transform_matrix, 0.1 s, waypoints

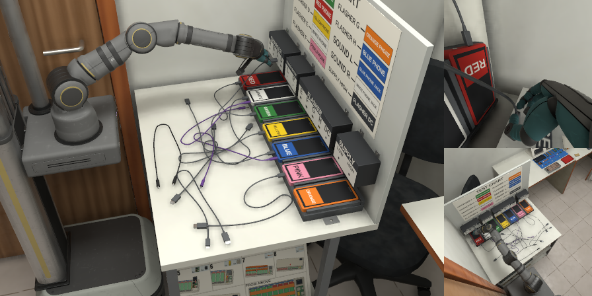R 729 137 924, 72 2 -69, 2 100 5, 5, tips 15 28 90, 15 53 92, 5 37 63. Base. Camera 253 -1234 1760, 16 74 -65, 97 -22 -1
matrix: -0.690 0.019 0.724 0.729 0.046 0.999 0.017 0.137 -0.723 0.045 -0.690 0.924; gripper: 0.005; thumb: 0.015 0.028 0.090; index: 0.015 0.053 0.092; middle: 0.005 0.037 0.063
base: 0.000 0.000 0.000

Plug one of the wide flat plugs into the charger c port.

matrix: -0.698 0.023 0.716 0.726 0.047 0.999 0.013 0.136 -0.715 0.043 -0.698 0.930; gripper: 0.016; thumb: 0.013 0.019 0.091; index: 0.014 0.057 0.092
